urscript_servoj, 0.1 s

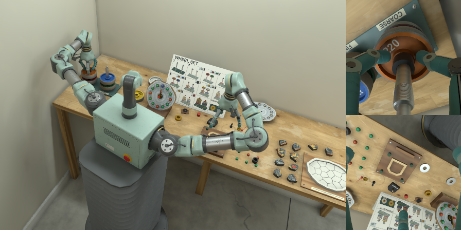R joints 136 63 -103 116 -109 134 86, 355 -325 313, 0 0 -100, -17 99 0, 142, tips 0 -82 147, 71 41 147, -71 41 147. L joints 103 78 -102 68 -124 112 56, 418 644 116, 0 0 -100, -20 98 0, 42, tips 0 29 146, 25 -15 147, -25 -15 147. Torso joints 363. Base. Camera -772 -624 1409, 64 33 -70, 54 -84 10
servoj([2.3709, 1.0959, -1.8013, 2.0314, -1.8949, 2.3329, 1.5055]) # right
rq_move(0) # right
set_thumb([0.000, -0.082, 0.147]) # right
set_index([0.071, 0.041, 0.147]) # right
set_middle([-0.071, 0.041, 0.147]) # right
servoj([1.8032, 1.3546, -1.7887, 1.1897, -2.1597, 1.9464, 0.9724]) # left
rq_move(180) # left
set_thumb([0.000, 0.029, 0.146]) # left
set_index([0.025, -0.015, 0.147]) # left
set_middle([-0.025, -0.015, 0.147]) # left
set_torso([0.363])
set_base([0.000, 0.000, 0.0000])

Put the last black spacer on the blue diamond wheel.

servoj([2.3528, 1.1286, -1.8343, 2.0176, -1.9320, 2.3128, 1.4609]) # right
rq_move(20) # right
set_thumb([0.000, -0.070, 0.147]) # right
set_index([0.061, 0.035, 0.147]) # right
set_middle([-0.061, 0.035, 0.147]) # right
servoj([1.8857, 1.3487, -1.8284, 1.1876, -2.1920, 2.0117, 0.9395]) # left
rq_move(181) # left
